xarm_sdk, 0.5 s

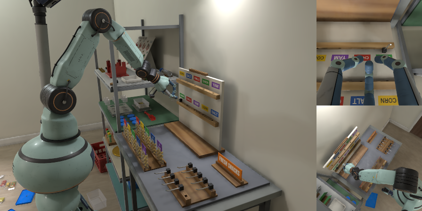R 613 149 253, 74 1 -67, 33 86 38, 22, tips 0 -25 147, 20 12 147, 8 -5 130. Base. Camera 20 -1072 636, 35 88 -31, 92 -38 -4
arm.set_servo_cartesian([613.0, 148.6, 253.2, 150.4, 39.7, 139.1])
arm.set_gripper_position(131)
arm.move_thumb(0.0, -24.5, 146.6)
arm.move_index(20.0, 11.8, 146.7)
arm.move_middle(7.7, -4.7, 130.3)
base.move(0.0, 0.0, 0.0)

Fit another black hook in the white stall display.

arm.set_servo_cartesian([577.4, 59.8, 237.4, 157.6, 32.4, 143.2])
arm.set_gripper_position(134)
arm.move_thumb(0.0, -25.1, 146.7)
arm.move_index(19.9, 11.6, 146.7)
arm.move_middle(7.8, -4.7, 130.0)
